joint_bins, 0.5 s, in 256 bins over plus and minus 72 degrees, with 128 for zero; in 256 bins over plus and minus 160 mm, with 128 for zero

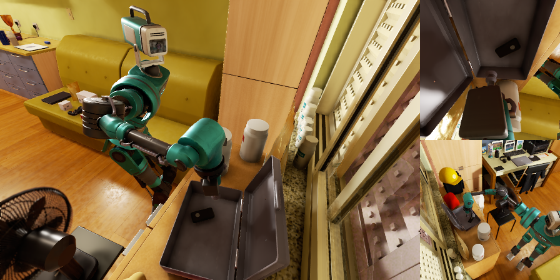R joints 6 112 9 59 -62 84 -116, 411 -557 107, 20 1 -98, -98 -1 -20, 40. Torso joints 423. Camera 403 -857 523, -4 78 -62, 99 10 6

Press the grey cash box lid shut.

114 145 141 101 152 123 149 255 128
